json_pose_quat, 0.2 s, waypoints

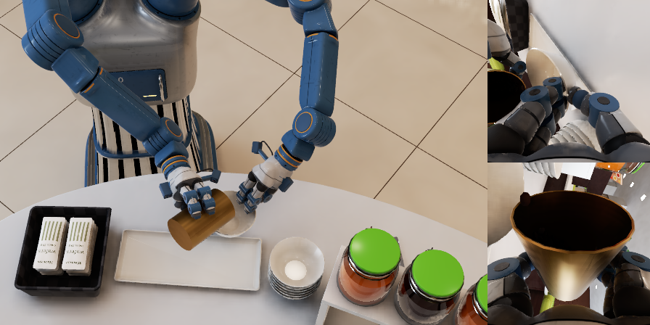R 689 146 170, 95 30 -4, -1 15 99, 66, tips 0 -45 115, 15 44 117, -15 43 117. L 612 268 100, 34 -64 -69, -35 60 -72, 0, tips 0 9 114, 15 -10 120, -15 -10 120. Camera 1421 136 1436, -56 8 -82, 11 99 2
{"right": {"position": [0.689, 0.146, 0.170], "rotation": [0.451, 0.383, 0.610, 0.527], "gripper": 0.066, "thumb": [0.000, -0.045, 0.115], "index": [0.015, 0.044, 0.117], "middle": [-0.015, 0.043, 0.117]}, "left": {"position": [0.612, 0.268, 0.100], "rotation": [0.093, -0.236, 0.889, -0.382], "gripper": 0.000, "thumb": [0.000, 0.009, 0.114], "index": [0.015, -0.010, 0.120], "middle": [-0.015, -0.010, 0.120]}}

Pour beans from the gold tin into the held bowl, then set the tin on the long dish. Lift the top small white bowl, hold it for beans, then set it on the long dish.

{"right": {"position": [0.685, 0.151, 0.174], "rotation": [0.477, 0.356, 0.616, 0.516], "gripper": 0.052, "thumb": [0.000, -0.020, 0.108], "index": [0.015, 0.022, 0.112], "middle": [-0.015, 0.020, 0.111]}, "left": {"position": [0.613, 0.268, 0.100], "rotation": [0.093, -0.236, 0.888, -0.384], "thumb": [0.000, -0.004, 0.105], "index": [0.024, 0.014, 0.101], "middle": [-0.022, 0.014, 0.101]}}
